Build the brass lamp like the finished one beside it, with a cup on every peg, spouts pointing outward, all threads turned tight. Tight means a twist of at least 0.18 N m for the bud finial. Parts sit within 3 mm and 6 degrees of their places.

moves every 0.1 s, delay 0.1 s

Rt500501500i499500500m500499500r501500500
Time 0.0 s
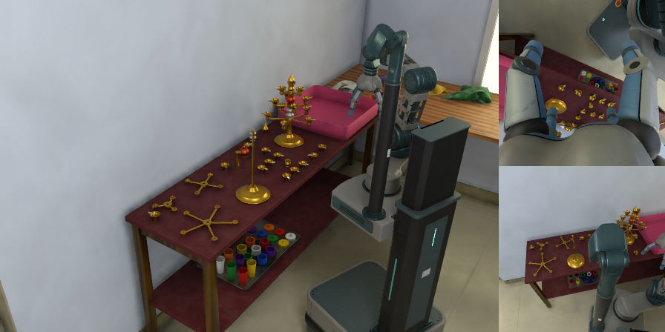C531 R627745780500600500416500446160t500407658i593500658m500593658r407500658e660688719

R500499500t500512500i488500500m500488500r512500500
R500497500e508497506
R500497500t500511499i489500499m500489499r511500499e510497507
Rt500510499i490500499m500490499r510500499
Rt500511500i489500500m500489500r511500500
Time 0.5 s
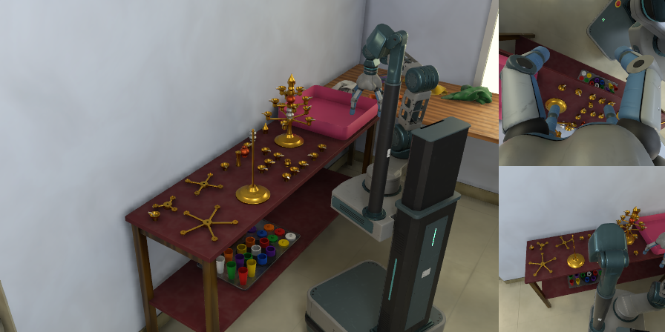C531 R628743780500600500416500446144t500419658i582500658m500582658r418500658e662688720

Rt500513500i488500500m500488500r512500500
Rt500513500i488500500m500488500r512500500
R500499500t500512500i488500500m500488500r512500500
R500494500t500512500i488500500m500488500r512500500e500494500
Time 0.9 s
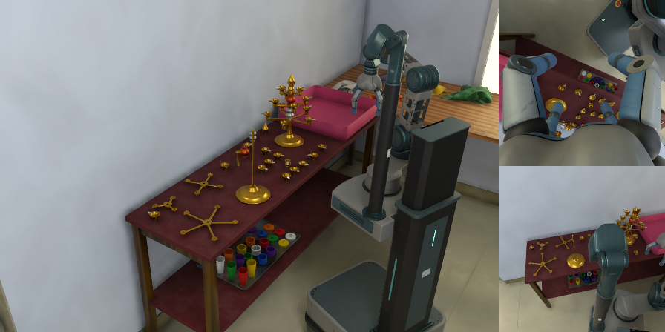C531 R627744780500600500416500446116t500433657i569500658m500569658r431500658e663687720

R500487500t500512500i488500500m500488500r512500500e500486500
R500479500t500512500i488500500m500488500r512500500e501480501
R500473500t500512500i488500500m500488500r512500500e503478501
R500471499t500512500i488500500m500488500r512500500e503477500
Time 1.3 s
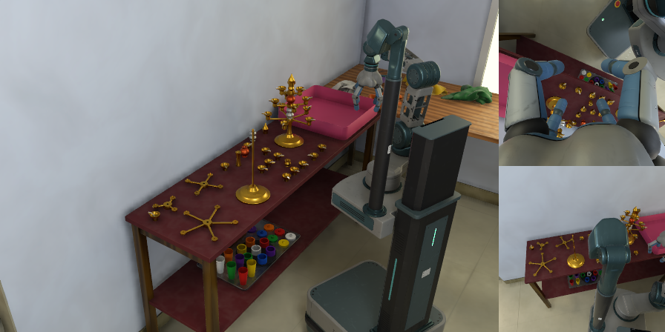C531 R627739780500600500416500445088t500448657i555500658m500555658r445500658e663682721

R500474500t500512500i488500500m500488500r512500500e501477500
R500477500t500512500i488500500m500488500r512500500e499478500
R500481500t500505500i488500500m500488500r512500500e497478500
R500488500t500504500i494500500m500494500r506500500e496483499
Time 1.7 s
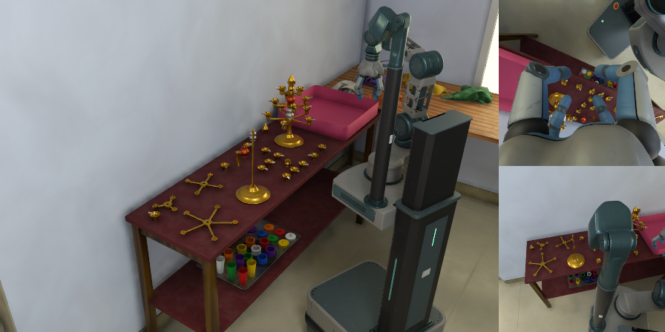C531 R628727780501600501416501446059t500463658i542500658m500542658r458500658e664672721

Ri495500500m500495500r505500500
Rt500505499i495500498m500495498r505500498
Rt500501500i498500500m500498500r502500500
hold
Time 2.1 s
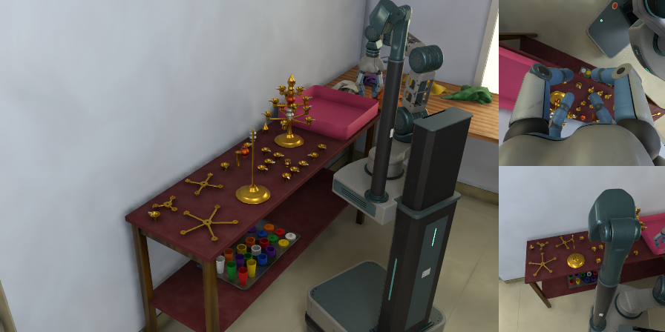C531 R627724780500600500416500446047t500467657i534500657m500534657r466500657e663668720

hold
B498500503
B491500512
R500499499 B481500527
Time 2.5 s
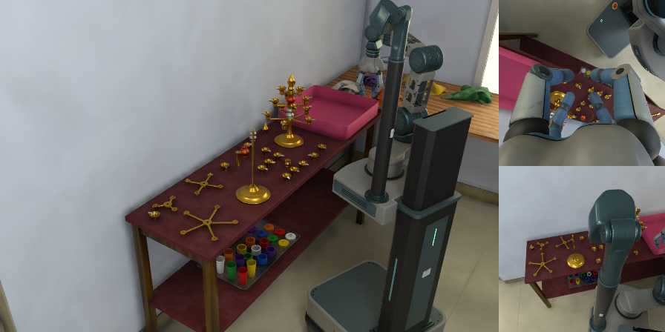C531 R627725780500600500416500445047t500468657i533500658m500533658r467500658e663668720

B472499542
R500499498 B464498554
B457497562
B452497566
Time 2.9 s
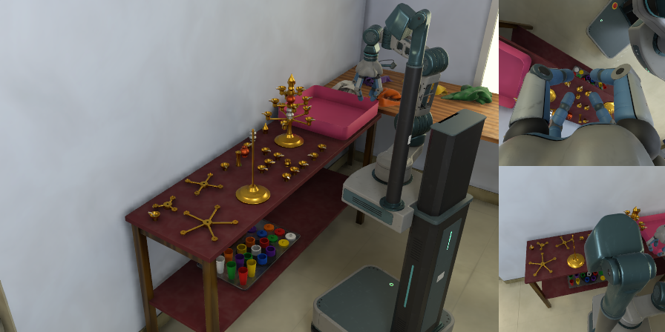C531 R623724769500600500423500436047t500468657i533500658m500533658r467500658e666668713

B450497569
R500499500 B450497570
B452497568
B456497561
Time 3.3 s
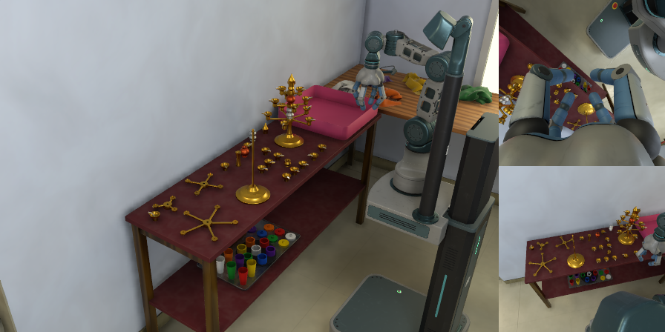C531 R619724743500600500441500419047t500468657i533500658m500533658r467500658e673668701

B462498552
B470499540
B479499527
R499501501 B490500515
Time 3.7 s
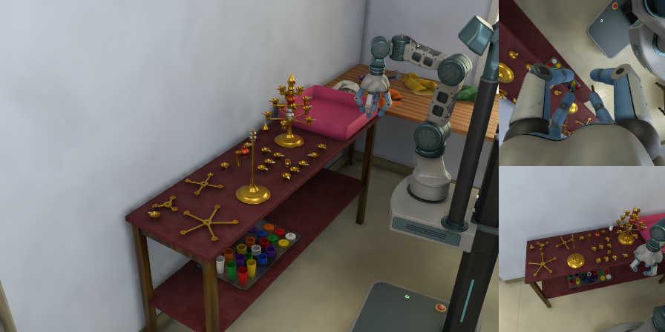C531 R620724726500600500454500411047t500468657i533500658m500533658r467500658e680668693

R500501502 B501500509
B513500516
R498501501 B526500533
R497501499 B537501551
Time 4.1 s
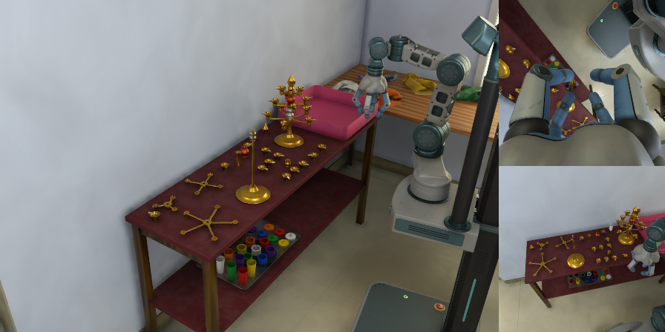C531 R615724725500600500457500409047t500467657i533500658m500533658r467500658e679668693

B544502563
B549503568
B551503569
B550503566
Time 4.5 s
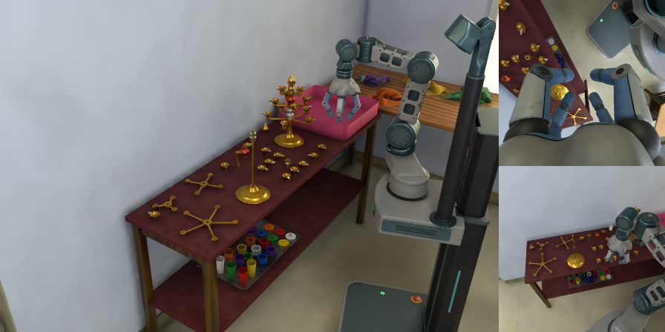C531 R583724719500600500475500403047t500467657i533500658m500533658r467500658e654668699

B545503559
B537502549
B526501534
B514501517
